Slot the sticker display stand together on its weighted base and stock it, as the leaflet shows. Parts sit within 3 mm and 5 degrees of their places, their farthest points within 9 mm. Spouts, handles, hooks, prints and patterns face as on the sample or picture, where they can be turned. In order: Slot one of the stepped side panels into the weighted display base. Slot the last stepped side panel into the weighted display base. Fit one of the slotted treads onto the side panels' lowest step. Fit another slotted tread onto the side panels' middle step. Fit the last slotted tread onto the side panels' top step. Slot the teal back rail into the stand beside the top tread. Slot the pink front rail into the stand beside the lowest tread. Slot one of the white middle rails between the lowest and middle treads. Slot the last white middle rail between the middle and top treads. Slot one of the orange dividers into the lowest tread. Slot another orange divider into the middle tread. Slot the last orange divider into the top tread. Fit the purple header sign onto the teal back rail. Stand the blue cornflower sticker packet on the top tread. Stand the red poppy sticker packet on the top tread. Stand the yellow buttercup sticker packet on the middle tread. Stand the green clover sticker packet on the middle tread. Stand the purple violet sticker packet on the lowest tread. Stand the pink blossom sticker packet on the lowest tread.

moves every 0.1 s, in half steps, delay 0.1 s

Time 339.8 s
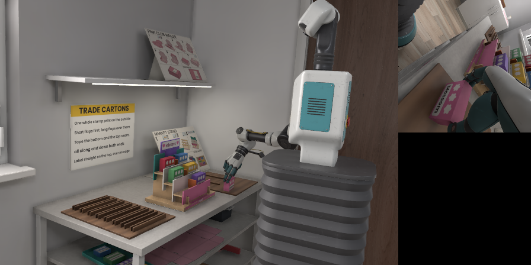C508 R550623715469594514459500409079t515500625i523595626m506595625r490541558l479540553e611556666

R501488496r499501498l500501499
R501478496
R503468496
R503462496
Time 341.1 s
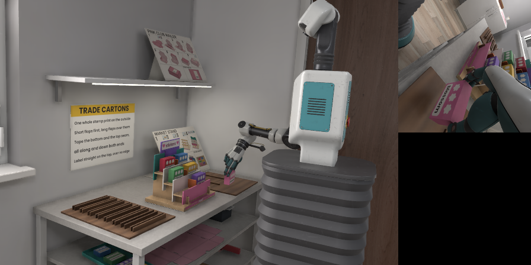C508 R550614715469594514459500409079t515500625i523595626m506595625r490542556l478541551e617555668

R492468486
R477452467
R461442446500502498500
R447436432
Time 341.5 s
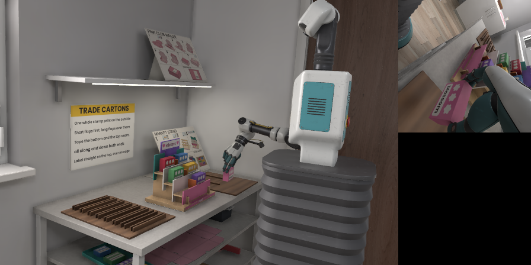C508 R547607711469594514459500409079t516500625i523595626m506595625r490542556l478541551e620555668

R444436427498502500500
R442438427498504500500
R442442427
R440450424500504500500
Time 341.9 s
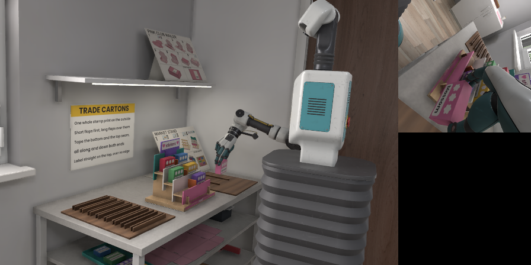C508 R535595696470594515457501410079t516500625i523595626m506595625r490542556l478541551e620557666

R439456422
R434464417498502500500
R432476415498504500500
R432486413
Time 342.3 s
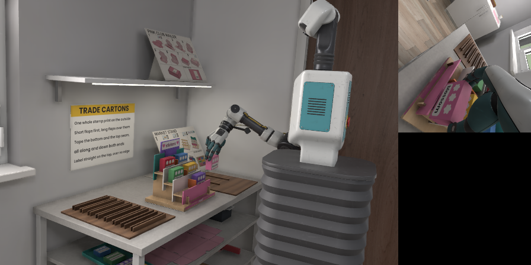C508 R522587680471594515455500411079t516500625i523595626m506595625r490542556l478541551e610564659

R432494413500504500500
R432498413
R434502415500504500500
R437514420
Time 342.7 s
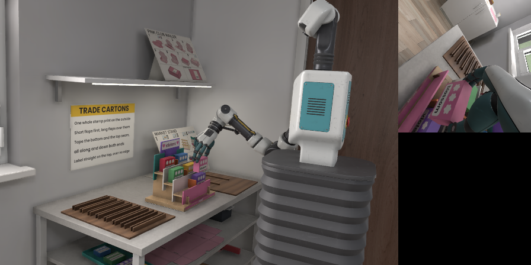C508 R510587664471595515453500412079t516500625i523595626m506595625r490542556l478541551e593572642

R445530431500502500500
R461550458
R475562489
R484554507
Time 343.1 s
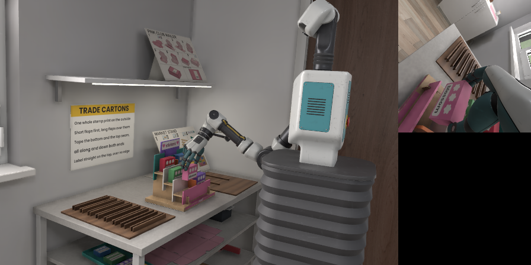C508 R498595651472595516452500413079t516500625i523595626m506595625r490542556l478541551e582574626

R486534510
R491514504
R496502499
hold
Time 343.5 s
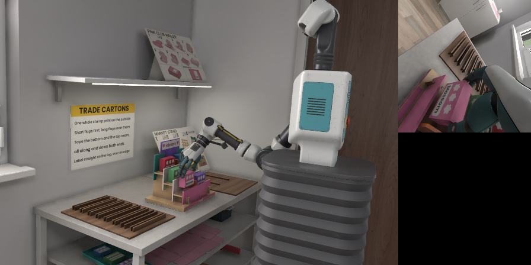C508 R495602653472595515452500413079t516500625i523595626m506595625r490542556l478541551e581574626

hold
hold
hold
R502496498
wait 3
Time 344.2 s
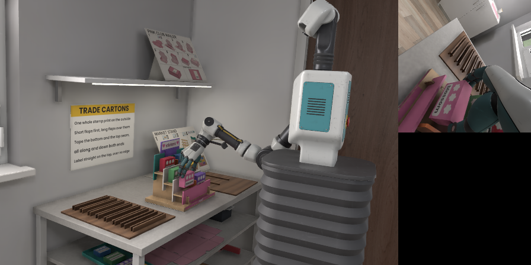C508 R495602653472595516452500413079t516500625i523595626m506595625r490542556l478541551e581574626

R500504502500502500500
R501512508
R502514511
R504512509
R507506507
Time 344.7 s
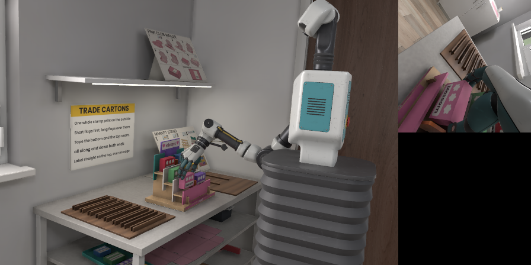C508 R495604654472595516451500413079t516500625i523595626m506595625r490542556l478541551e581574627

R507502505
R506498503
R504498503
R502496500i500494501r500501500l500501499
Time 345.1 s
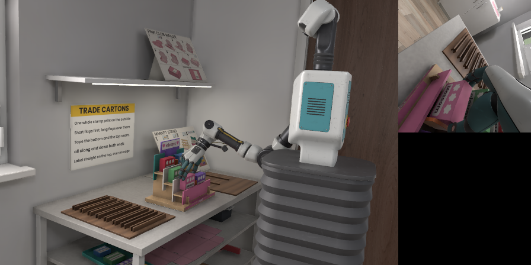C508 R496606656472595516451500413079t516500625i523595626m506595625r490542556l478541551e583574628

R500496498
R497500491
R495504485
R493506482
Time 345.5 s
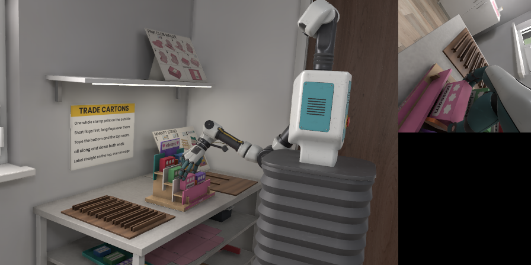C508 R496606656472595516451500413079t516500625i524595626m506595625r490543556l478542551e583574628

R493506484
R496502489
hold
hold
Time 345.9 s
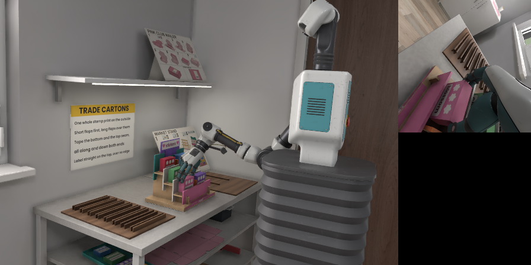C508 R495608654472595516451500413079t516500625i524595626m506595625r490543556l478542551e581574626

hold
R500500498500502498500
R498502498
R499502496
R501502496
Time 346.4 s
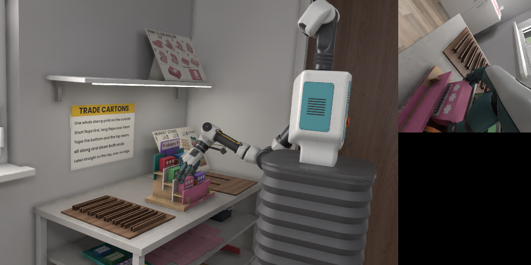C508 R494609654473595516450500413079t516500625i524595626m506595625r490543556l478542551e581574625

hold
R500498498
hold
hold
Rt500506500i500497500m500497500
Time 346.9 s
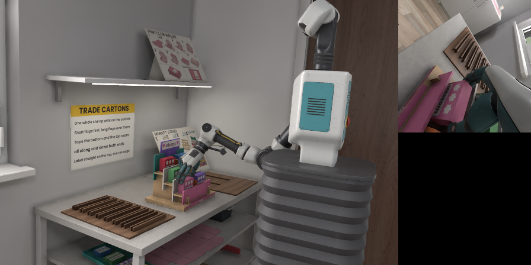C508 R494609653473595516450500413079t516500625i524595626m506595625r490543556l478542551e581574625

Rt499500500i500499500m500499500
Rt500498500i500502500m500502500
Rt500496500i500504500m500504500
Ri500505500m500505500
Rt500496500i500501500r500499501l500499501
Ri499500500r500500503l501497503
Ri500500499r500498506l501498505
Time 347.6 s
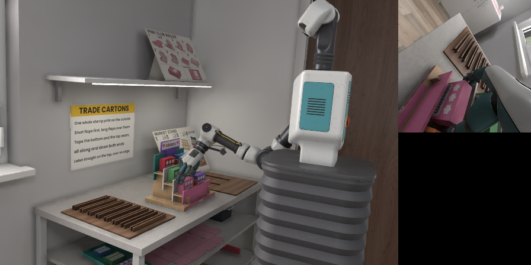C508 R494609654473595516450500413090t515495624i524600626m506600625r490543556l478542551e581574625

Ri500501500r500499503l501499503
Rr500498504l500501504
Rr500498504l500500503
hold
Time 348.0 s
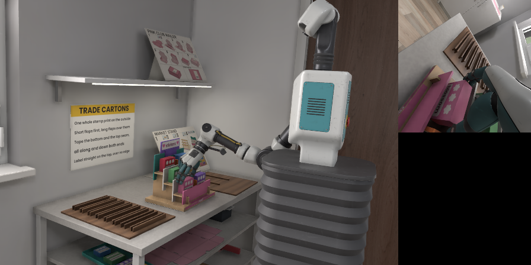C508 R494609654473595516450500413092t515493624i523600626m506600625r490541561l478540556e581574625

Rr500500502l500500502
hold
Rr500501501l501500501
R500490498
R500480498
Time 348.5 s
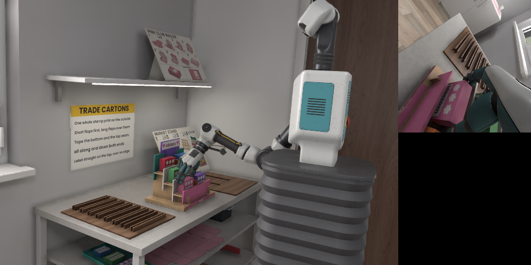C508 R494609654473595516450500413092t515493624i523600626m506600625r490540565l478540559e581574625

R505464495l500499500
R514450490
R526438482
R537430476
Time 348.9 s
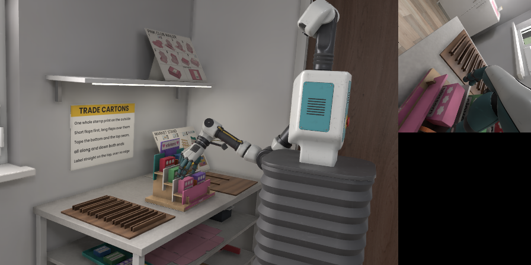C508 R495603653473595516450500413092t515493624i523600626m506600625r490540566l479539559e581574625

R543428473
R543428473
R534436478
R523456484
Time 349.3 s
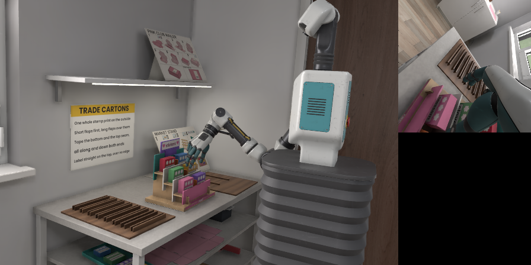C508 R504587648472595516450500413092t515493624i523600626m506600625r490540566l478539559e585576624

R514476490
hold
R501496496
R501496496
hold
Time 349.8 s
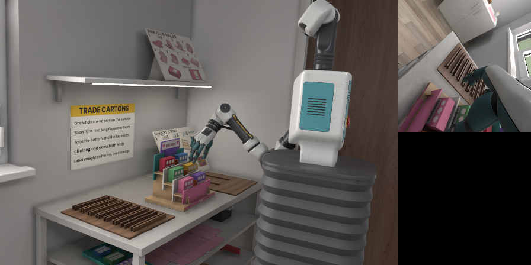C508 R507583646473595516450500413092t515493624i523600626m506600625r490540566l478539559e586577625

hold
R500498498
hold
R498498498
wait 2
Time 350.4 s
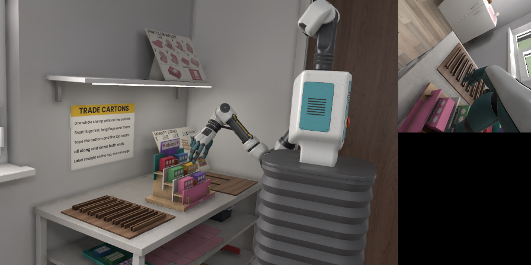C508 R507583646473595516450500413092t515493624i523600626m506600625r490540566l478539559e585577625

hold
hold
hold
hold
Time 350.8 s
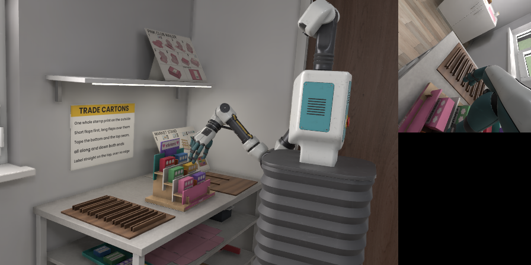C508 R507583646473595516450500413092t515493624i523600626m506600625r490540566l478539559e585577625

hold
hold
hold
hold
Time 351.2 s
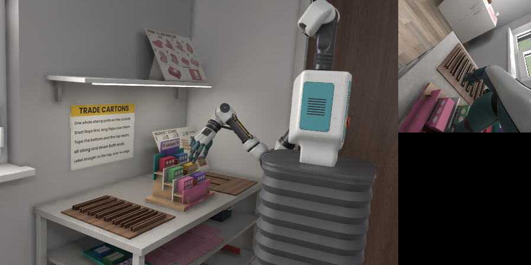C508 R507583646473595516450500413092t515493624i523600626m506600625r490540566l478539559e585577625

done
